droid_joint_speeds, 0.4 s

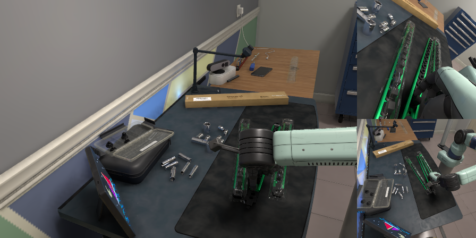R joints 16 79 -77 90 35 83 103, 163 -438 25, -12 2 -99, -95 29 12, 23, tips 15 20 124, 16 72 125, 7 44 74, -10 40 66, -21 39 59. Camera 813 -528 561, -87 -16 -47, -15 99 -5

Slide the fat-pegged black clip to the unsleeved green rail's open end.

[0.00, 0.00, 0.00, 0.00, 0.00, 0.00, 0.00, 0.24, 0.005, 0.011, 0.000, 0.000, 0.011, -0.004, 0.000, 0.000, 0.000, 0.000, 0.000, 0.000, 0.000, 0.000, 0.000]
